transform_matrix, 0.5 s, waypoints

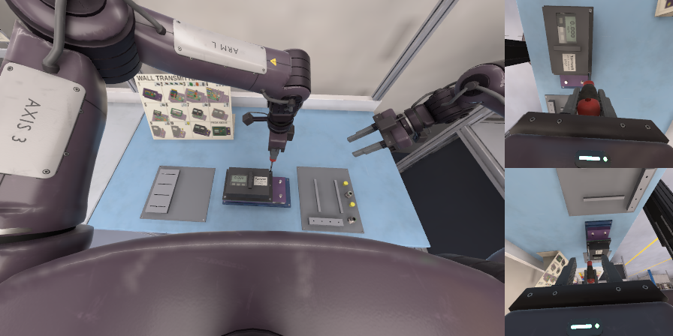R 447 -326 263, 0 67 -75, -100 0 1, 48. L 455 -76 224, 0 0 -100, 99 -12 0, 33. Base. Head 0 60. Camera 122 -3 693, 49 0 -87, 0 -100 0
right matrix: -0.007 -1.000 -0.003 0.447 -0.745 0.004 0.667 -0.326 -0.667 0.007 -0.745 0.263; gripper: 0.048
left matrix: 0.121 0.993 0.000 0.455 0.993 -0.121 -0.005 -0.076 -0.005 0.000 -1.000 0.224; gripper: 0.033
base: 0.000 0.000 0.000
head: 0.001 1.051

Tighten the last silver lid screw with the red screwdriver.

right matrix: -0.008 -1.000 -0.003 0.447 -0.745 0.004 0.667 -0.326 -0.667 0.007 -0.745 0.263
left matrix: 0.964 0.264 0.010 0.454 0.264 -0.965 -0.001 -0.076 0.009 0.003 -1.000 0.223; gripper: 0.000
